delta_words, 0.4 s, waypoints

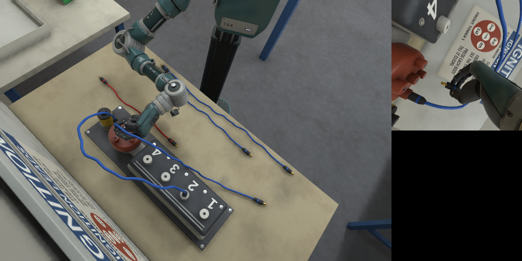R -169 711 325, -98 22 -3, 4 3 -100, 10, tips 15 31 125, 23 56 126, 5 57 124, -10 43 56, -22 42 51. Base. Camera 930, 11 90 42, 99 -12 0

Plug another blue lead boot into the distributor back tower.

R left 22 down 27 tipnear 2 cw 6 tipleft 7 close 10t505529489i497484493m500489494r500499500l500500500 B500500500
